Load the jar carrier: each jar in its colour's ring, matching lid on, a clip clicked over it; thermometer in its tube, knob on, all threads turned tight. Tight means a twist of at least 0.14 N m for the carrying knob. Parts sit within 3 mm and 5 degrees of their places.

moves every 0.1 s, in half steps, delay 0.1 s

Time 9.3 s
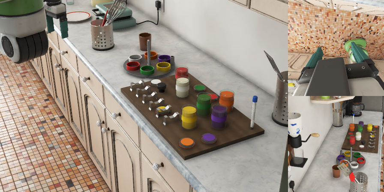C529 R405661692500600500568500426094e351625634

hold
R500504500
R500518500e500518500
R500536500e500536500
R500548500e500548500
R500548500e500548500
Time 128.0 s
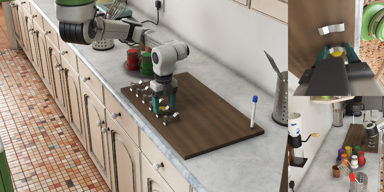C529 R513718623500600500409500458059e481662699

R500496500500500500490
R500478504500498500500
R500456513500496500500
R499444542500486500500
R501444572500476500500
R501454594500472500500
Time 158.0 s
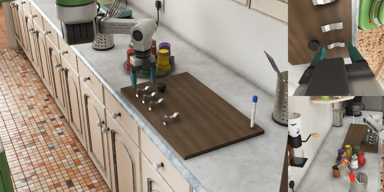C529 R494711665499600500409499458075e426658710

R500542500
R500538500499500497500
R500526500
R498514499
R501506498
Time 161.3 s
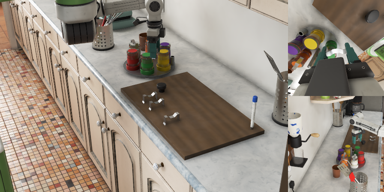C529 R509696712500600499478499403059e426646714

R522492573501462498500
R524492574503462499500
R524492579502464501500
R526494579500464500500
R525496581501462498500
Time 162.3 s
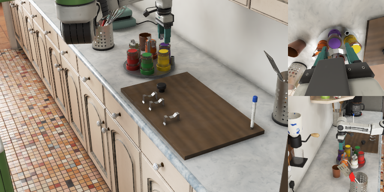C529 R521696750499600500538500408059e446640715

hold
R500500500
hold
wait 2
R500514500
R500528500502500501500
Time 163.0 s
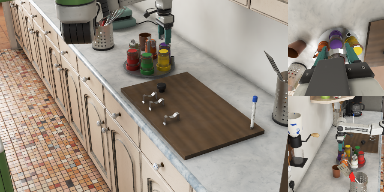C529 R521697751500600500539500408059e447641715

R501534498
R501532498
R500530500
R500526500
R500526500
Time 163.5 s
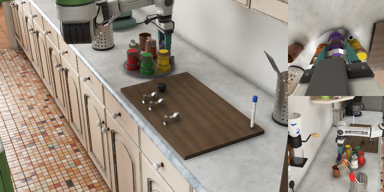C529 R521705751500600500539500408059e447645714

R500532500
R500534500
R500530500
R500516500
R500502500
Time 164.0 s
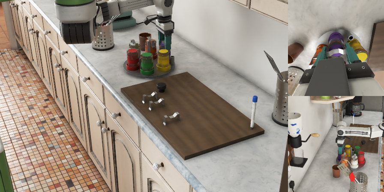C529 R521705751500600500539500408059e447646714

R500496500
R499492497
hold
R500492500
hold
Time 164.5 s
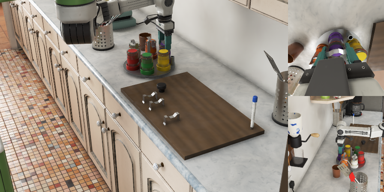C529 R521704751500600501539501408059e447645714

hold
hold
R500502500
R500506500
hold
hold
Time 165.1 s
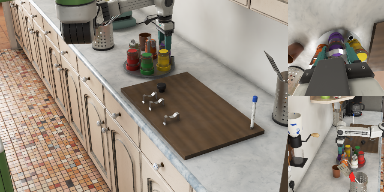C529 R521705751500600500539500408059e448646714

R498500499500500500516
hold
hold
hold
hold
hold
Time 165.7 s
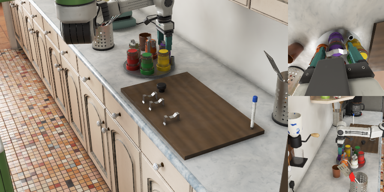C529 R521705751500600500539500408075e447646714

R500494500
R501472498500502500500e500478504
R500446496500508500500
R497420483500520500500e488466505
R493408468500530500500e485482504
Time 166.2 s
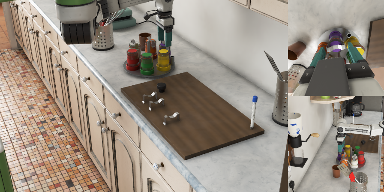C529 R521697750500600501535501406075e447642715

R487430440500536500500e472500502
R482466418499538502500
R480498408499538502500
R481516406500538500500e461508499
R481526406498538499500e461500499
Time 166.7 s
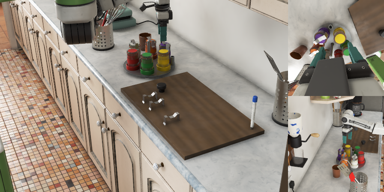C529 R517686732500600501502501400075e439642715

R480526408497538501500e468506498
R482526409497538501500e478518496
R484526410497540501500e482520496
R483524412497540501500
R483524412500538500500
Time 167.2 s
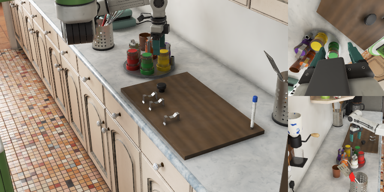C529 R512693708500600501467501406075e431644714

R481524411500538500500
R481524411499538502500
R483524412497538501500
R483524412498538499500e511516496
R480524408500538500500e516512499
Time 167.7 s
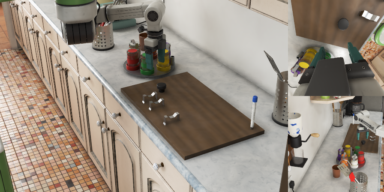C529 R507699684500600500436500423075e430650713

R479524405500538500500
R481526402499538502500
R481528402499536502500
R483528412498532499500
R485526430498526499500
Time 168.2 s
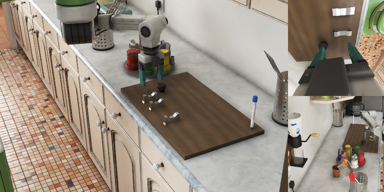C529 R502706659500600501414500450075e438655712

R491522455500516500500
R495516478
R499508493
hold
hold
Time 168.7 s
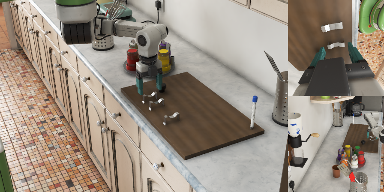C529 R500711651500600501409500458075e444659711

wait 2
R500516500
R500532500
R500540500497500501500
R500538500
R500526500500500500500
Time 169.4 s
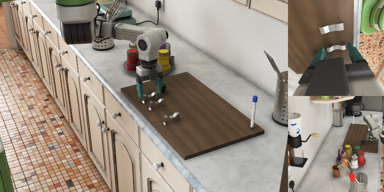C529 R500716651500600500409500458075e442662710

R500514500
hold
hold
hold
R500500500500500500460
R500500500500500500460
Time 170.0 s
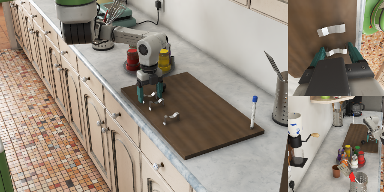C529 R500720651500600500409500458075e442664709

R498500499500500500460
R498500499500500500460
R500500500500500500460
R500498500500500500490
R499488506500498500490
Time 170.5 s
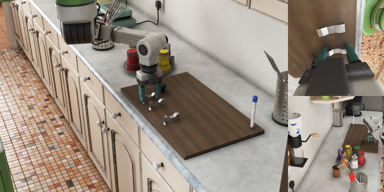C529 R500721651500600500409500458059e441664709

R496470518500496500490
R490460538500486500500
R487460558500474500500
R484464570500466500500
R483470572500464500500
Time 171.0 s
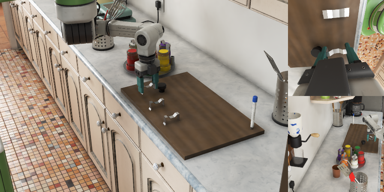C529 R498712661500600500416500446059e435660711

R484474570500462500500e440476500
R485476571502462501500
R484478568502464501500
R485480566500462500500
R484480565500462500500
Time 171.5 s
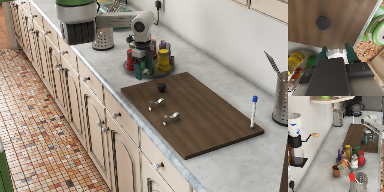C529 R494706679500600500439500421059e419654710

R484480564500464500500
R484480564502464501500
R486480565503462499500
R487480563501462498500
R485480562500464500500e478484496
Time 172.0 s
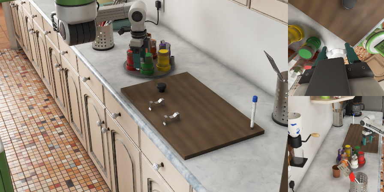C529 R490701697500600500470500405059e410652708

R484480564500464500500e484484497
R485480566502462501500e483484498
R485482566500462500500e487488498
R484480568500464500500e489486499
R484482570500464500500e489488499
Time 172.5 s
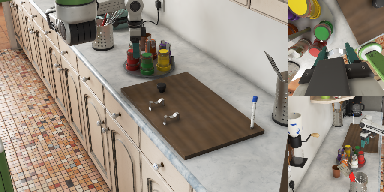C529 R487696714500600500504500400059e405648708

R482486574502462501500e497490501
R483494572502464501500e497492501
R485506566500468500500e500500500
R489514550501476498500e503506499
R494516526e503508499
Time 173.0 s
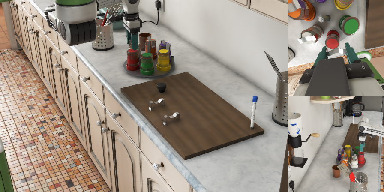C529 R482694733500600499535499407059e404646708

R498512508502496501500e500502500
hold
hold
hold
R500500500
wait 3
R500514500
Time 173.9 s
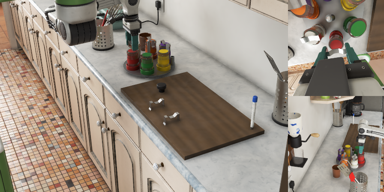C529 R482697735500600500539500408059e404647708

R500528500
R501536498
R498534499
R498530499
R500526500
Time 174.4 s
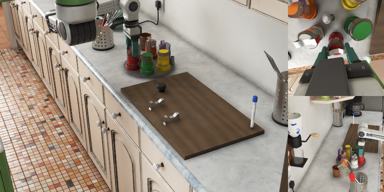C529 R482704735500600500539500408059e405651707

R500526500
R500534500
R500536500
R500532500
R500518500
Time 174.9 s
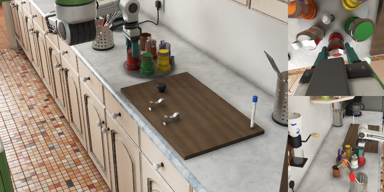C529 R482705735501600500539500408059e405652706

R498504499
R498496499
R500492500
hold
hold
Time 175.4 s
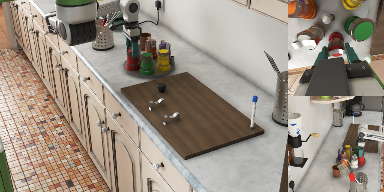C529 R482705735500600500539500408059e405652706

hold
hold
hold
R498500499
R499504497
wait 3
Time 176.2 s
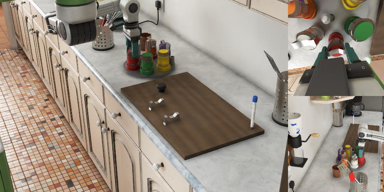C529 R482705735500600500539500408059e404652706

R500500500500500500516
hold
hold
hold
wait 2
R500484500e498484504
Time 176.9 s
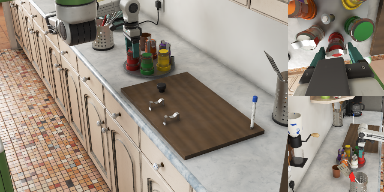C529 R482705735500600500539500408075e404652706

R500460500500504500500
R501432494500512500500
R504412482500526500500
R511424459500534500500
R518466431500538500500e500474504
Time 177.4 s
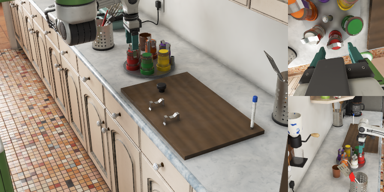C529 R482692733500600500530500404075e404645708

R523502411499538502500e502470505
R523518407499538502500e506482505
R522520409498538499500e512506503
R524522409498538499500e515516505
R523520411498538499500e523516507
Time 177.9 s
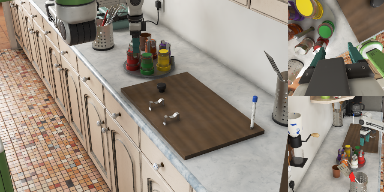C529 R488691711500600501495501400075e406640709

R522520413500538500500e531514509
R522520415500538500500e538514510
R522520415499538502500e543514512
R522520415497538501500e550514511
R522518413498538499500
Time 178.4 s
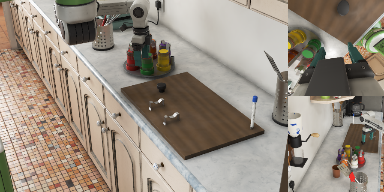C529 R494696688500600500460500408075e415644712

R522518413500538500500
R522520413500538500500
R523520411500538500500
R524522409500538500500
R526522406500538500500
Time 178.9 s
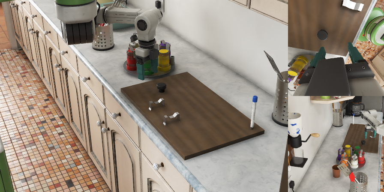C529 R499702665500600500431500428075e433649714

R525522403498538499500
R522522409498534499500e603518481
R519524420500528500500
R513522442500520500500
R509518469498512499500
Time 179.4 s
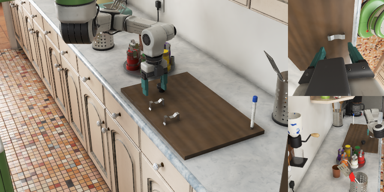C529 R505708641500600500412500453075e461654710

R503512490
hold
R500500500
hold
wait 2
R502516501
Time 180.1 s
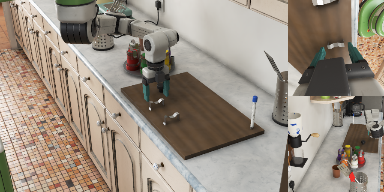C529 R506711637500600500409500458075e464656708

R502534501502500501500
R502540501
R501538498
R500528500
R500516500
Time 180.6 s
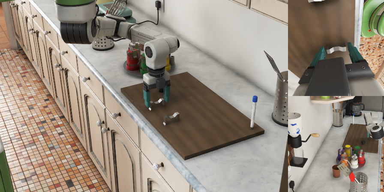C529 R507718637500600500409500458075e464660707

hold
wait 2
R500498500500500500460
R500500500500500500460
R500500500500500500460
hold
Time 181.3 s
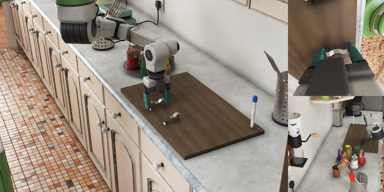C529 R507721637500600500409500458075e463661707

hold
R500498500500500500460
R500498500500500500460
R500500500500500500490
R501490507500498500490
R502470519500494500490
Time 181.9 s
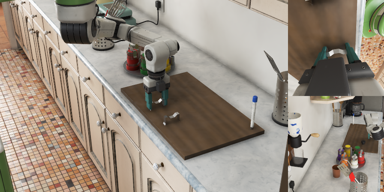C529 R507721637500600500409500458059e463661707

R503460539500486500500
R506462565500474500500
R508468580500466500500
R509472582500464500500
R511476579500462500500e449476513
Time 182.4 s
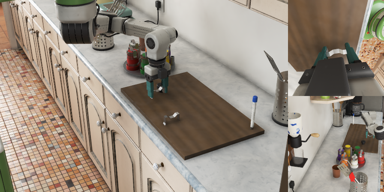C529 R508712650500600500418500443059e453655711

R510480576500462500500
R508482575502462501500
R508482575502462501500
R509482573501462498500
R510482571501464498500
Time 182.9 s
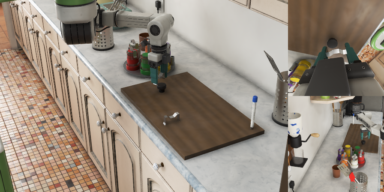C529 R511707670499600500443500418059e441651713

R508482571500464500500
R508482571500462500500
R508482571500462500500e486484502
R509482569502464501500
R510482571502464501500
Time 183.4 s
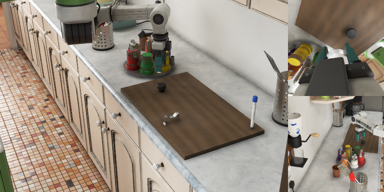C529 R513702689500600500474500403059e435648714

R509484573500462500500
R508482575501462498500
R508482575501462498500
R509482578502464501500e507484504
R510484580502464501500e513480504
